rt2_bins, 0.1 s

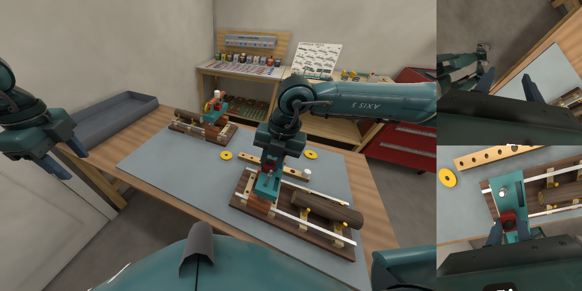R 372 -185 184, 0 -1 -100, -52 -85 1, 27. L 377 319 240, 0 0 -100, 100 -1 0, 58. Base. Camera 112 -8 512, 73 -7 -67, -10 -100 0

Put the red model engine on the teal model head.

0 128 128 126 128 128 128 214 128 128 128 128 128 128 121 128 128 128
